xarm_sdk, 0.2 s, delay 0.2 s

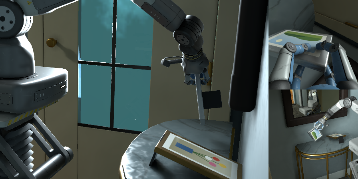R 506 307 931, 8 71 -70, 52 58 63, 19, tips 0 -16 122, 16 0 122, 0 17 122, -17 0 122. Camera 632 -856 1154, -27 94 -23, 96 29 4
arm.set_servo_cartesian([506.3, 306.8, 931.1, 138.0, -18.7, 154.2])
arm.set_gripper_position(129)
arm.move_thumb(0.0, -15.6, 122.0)
arm.move_index(16.3, 0.0, 122.2)
arm.move_middle(0.0, 16.9, 122.5)
arm.move_ring(-16.6, 0.0, 122.0)

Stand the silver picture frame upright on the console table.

arm.set_servo_cartesian([509.2, 329.2, 921.6, 147.4, -5.2, 158.6])
arm.set_gripper_position(30)
arm.move_thumb(0.0, 3.4, 110.0)
arm.move_index(-12.7, 1.0, 101.2)
arm.move_middle(0.0, -13.1, 100.5)
arm.move_ring(12.4, 1.0, 102.0)
